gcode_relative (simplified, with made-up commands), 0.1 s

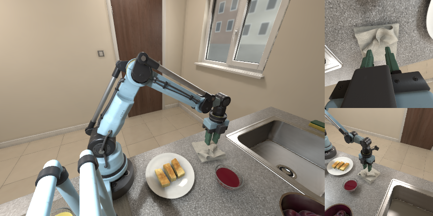R 444 -61 988, -1 0 -100, -98 18 1, 31. Camera 40 -358 1404, 39 79 -47, 90 -44 0

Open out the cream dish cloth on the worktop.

G91 G1 X3.8 Y18.4 Z-0.6 A0.0 B0.0 C0.0 S64.9
